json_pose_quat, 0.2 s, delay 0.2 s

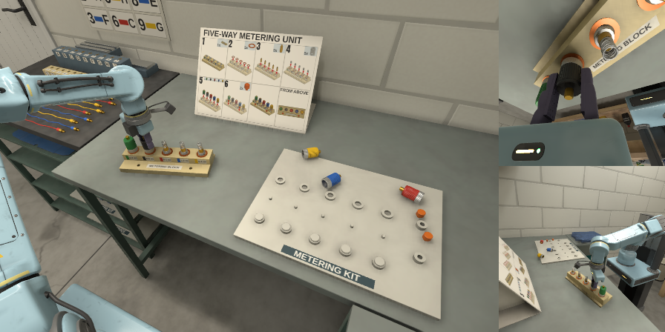R 561 249 76, 0 0 -100, -28 -96 0, 28. Base. Camera 118 -313 599, 63 33 -70, 42 -91 -5
{"arm": {"position": [0.561, 0.249, 0.076], "rotation": [0.001, 0.990, -0.141, 0.002], "gripper": 0.028}, "base": [0.000, 0.000, 0.000]}

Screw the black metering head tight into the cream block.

{"arm": {"position": [0.560, 0.245, 0.076], "rotation": [0.001, 0.991, -0.134, 0.001], "gripper": 0.043}}
